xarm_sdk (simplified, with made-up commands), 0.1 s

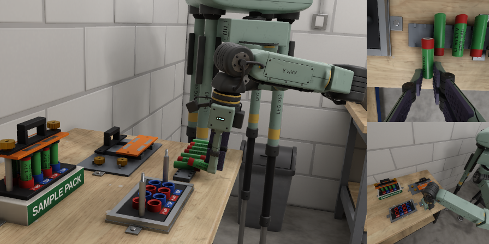R 663 -223 841, -4 -9 -100, -94 35 1, 17. Base. Camera 1518 -432 1165, -96 15 -25, 14 99 6
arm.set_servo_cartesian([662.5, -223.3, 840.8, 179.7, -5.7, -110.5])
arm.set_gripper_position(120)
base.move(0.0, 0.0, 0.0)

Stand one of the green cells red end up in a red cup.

arm.set_servo_cartesian([658.7, -224.7, 868.1, 178.7, -5.8, -102.2])
arm.set_gripper_position(68)
base.move(0.0, 0.1, 0.0)
